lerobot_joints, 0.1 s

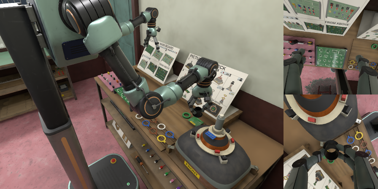R joints 14 18 90 18 -103 -147, 491 -349 222, 1 0 -100, -84 55 -1, 25, tips 0 -21 145, 12 22 146, -12 22 146. L joints 53 0 55 0 -108 90, 657 237 360, 0 0 -100, 0 -100 0, 126, tips 0 75 145, 12 -74 147, -12 -74 147. Torso joints 849. Base. Camera -95 -718 760, 46 69 -56, 81 -58 -4
{"right_j1.pos": 13.9, "right_j2.pos": 18.4, "right_j3.pos": 90.1, "right_j4.pos": 18.2, "right_j5.pos": -103.2, "right_j6.pos": -146.6, "right_grip.pos": 20, "right_thumb_x.pos": 0.0, "right_thumb_y.pos": -20.8, "right_thumb_z.pos": 145.0, "right_index_x.pos": 11.5, "right_index_y.pos": 21.7, "right_index_z.pos": 146.4, "right_middle_x.pos": -11.5, "right_middle_y.pos": 21.7, "right_middle_z.pos": 145.8, "left_j1.pos": 52.9, "left_j2.pos": 0.0, "left_j3.pos": 54.9, "left_j4.pos": 0.0, "left_j5.pos": -107.8, "left_j6.pos": 90.0, "left_grip.pos": 100, "left_thumb_x.pos": 0.0, "left_thumb_y.pos": 75.1, "left_thumb_z.pos": 145.4, "left_index_x.pos": 11.5, "left_index_y.pos": -74.1, "left_index_z.pos": 146.5, "left_middle_x.pos": -11.5, "left_middle_y.pos": -74.1, "left_middle_z.pos": 146.5, "t1.pos": 848.7, "forward.pos": 0.0, "left.pos": 0.0, "turn_left.pos": 0.0}

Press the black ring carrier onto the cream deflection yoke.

{"right_j1.pos": 13.8, "right_j2.pos": 26.5, "right_j3.pos": 96.0, "right_j4.pos": 27.2, "right_j5.pos": -108.8, "right_j6.pos": -143.8, "right_grip.pos": 8, "right_thumb_x.pos": 0.0, "right_thumb_y.pos": 5.0, "right_thumb_z.pos": 133.1, "right_index_x.pos": 11.5, "right_index_y.pos": 1.5, "right_index_z.pos": 139.0, "right_middle_x.pos": -11.5, "right_middle_y.pos": 3.3, "right_middle_z.pos": 138.7, "left_j1.pos": 52.9, "left_j2.pos": 0.0, "left_j3.pos": 55.0, "left_j4.pos": -0.1, "left_j5.pos": -107.8, "left_j6.pos": 90.0, "left_grip.pos": 100, "left_thumb_x.pos": 0.0, "left_thumb_y.pos": 75.2, "left_thumb_z.pos": 145.4, "left_index_x.pos": 11.5, "left_index_y.pos": -74.1, "left_index_z.pos": 146.5, "left_middle_x.pos": -11.5, "left_middle_y.pos": -74.1, "left_middle_z.pos": 146.5, "t1.pos": 848.7, "forward.pos": 0.0, "left.pos": 0.1, "turn_left.pos": 0.0}
